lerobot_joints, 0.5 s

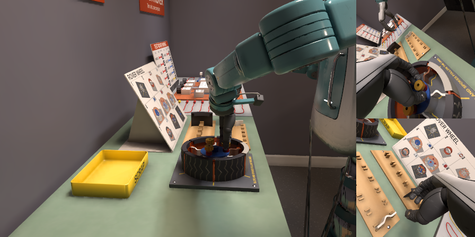R joints -12 47 19 125 57 -72 -5, 381 -374 109, 0 0 -100, 94 34 0, 24, tips 15 27 124, 24 66 125, 6 66 125. L joints 85 36 -106 105 91 -37 -26, 404 54 78, 1 1 -100, -3 100 1, 27, tips 15 -26 124, 24 -68 125, 6 -68 125. Torso joints 340. Base. Camera 421 888 387, 13 -95 -27, -99 -13 -2
{"right_j1.pos": -12.0, "right_j2.pos": 47.4, "right_j3.pos": 19.1, "right_j4.pos": 124.7, "right_j5.pos": 56.8, "right_j6.pos": -71.8, "right_j7.pos": -5.2, "right_grip.pos": 25, "right_thumb_x.pos": 14.5, "right_thumb_y.pos": 27.2, "right_thumb_z.pos": 123.9, "right_index_x.pos": 23.6, "right_index_y.pos": 65.9, "right_index_z.pos": 125.0, "right_middle_x.pos": 6.1, "right_middle_y.pos": 66.3, "right_middle_z.pos": 124.9, "left_j1.pos": 85.3, "left_j2.pos": 36.2, "left_j3.pos": -106.2, "left_j4.pos": 105.0, "left_j5.pos": 90.6, "left_j6.pos": -36.8, "left_j7.pos": -25.7, "left_grip.pos": 28, "left_thumb_x.pos": 15.5, "left_thumb_y.pos": -25.8, "left_thumb_z.pos": 123.7, "left_index_x.pos": 23.9, "left_index_y.pos": -67.8, "left_index_z.pos": 125.2, "left_middle_x.pos": 6.5, "left_middle_y.pos": -67.6, "left_middle_z.pos": 124.7, "t1.pos": 340.3, "forward.pos": 0.0, "left.pos": 0.0, "turn_left.pos": 0.0}

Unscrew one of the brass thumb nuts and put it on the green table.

{"right_j1.pos": -12.0, "right_j2.pos": 47.4, "right_j3.pos": 19.2, "right_j4.pos": 124.8, "right_j5.pos": 56.9, "right_j6.pos": -71.8, "right_j7.pos": -5.2, "right_grip.pos": 25, "right_thumb_x.pos": 14.6, "right_thumb_y.pos": 27.0, "right_thumb_z.pos": 124.0, "right_index_x.pos": 23.6, "right_index_y.pos": 66.2, "right_index_z.pos": 125.0, "right_middle_x.pos": 6.1, "right_middle_y.pos": 66.2, "right_middle_z.pos": 124.8, "left_j1.pos": 79.0, "left_j2.pos": 20.3, "left_j3.pos": -93.7, "left_j4.pos": 78.0, "left_j5.pos": 113.7, "left_j6.pos": -77.4, "left_j7.pos": -93.6, "left_grip.pos": 28, "left_thumb_x.pos": 15.4, "left_thumb_y.pos": -25.9, "left_thumb_z.pos": 124.2, "left_index_x.pos": 23.9, "left_index_y.pos": -67.4, "left_index_z.pos": 125.1, "left_middle_x.pos": 6.6, "left_middle_y.pos": -67.8, "left_middle_z.pos": 124.6, "t1.pos": 339.9, "forward.pos": -0.2, "left.pos": 0.0, "turn_left.pos": 0.0}
